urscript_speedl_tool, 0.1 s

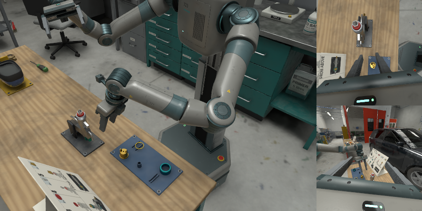R -364 425 947, 38 19 -91, -92 15 -35, 128. L -199 713 703, -29 94 18, 54 0 84, 48. Base. Camera 889, 0 66 75, 100 -1 0

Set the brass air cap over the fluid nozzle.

speedl(in_tool([0.002, -0.003, 0.004, 0.00, 0.00, 0.00]), a=5) # right
rq_move(0) # right
speedl(in_tool([-0.069, 0.008, 0.038, 0.19, 0.20, -0.40]), a=5) # left
rq_move(158) # left
set_base([0.000, 0.000, 0.00])
